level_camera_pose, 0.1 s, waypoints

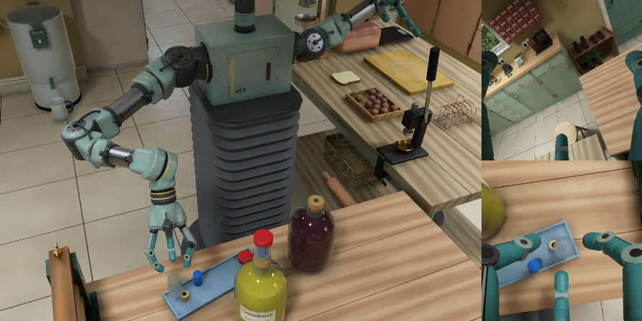R -161 876 700, 12 87 -48, -94 25 23, 53, tips 0 -35 147, 31 17 147, -30 17 147. L 449 438 1162, 34 23 -91, -94 4 -34, 142, tips 0 82 147, 71 -41 147, -71 -41 147. Base. Camera 1027, 0 63 78, 100 0 0
R460719425512587452406525523053t500500500i500500500m500500500 L612610541534523409406504466142t500500500i500500500m500500500 B500500500

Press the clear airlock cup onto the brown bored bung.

R459721423511587451406525523052i499500500m501499500
